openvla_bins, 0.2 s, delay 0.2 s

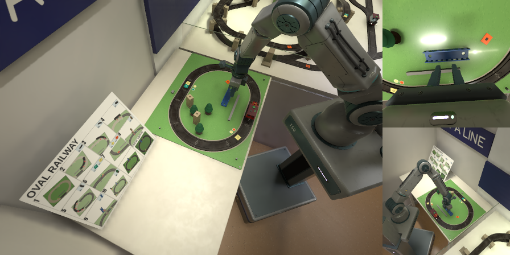R 216 -183 985, -2 52 86, 41 -78 48, 27. Base. Camera 1617, 2 -51 -86

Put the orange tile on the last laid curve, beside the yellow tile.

127 103 149 126 148 161 62 128 128 128
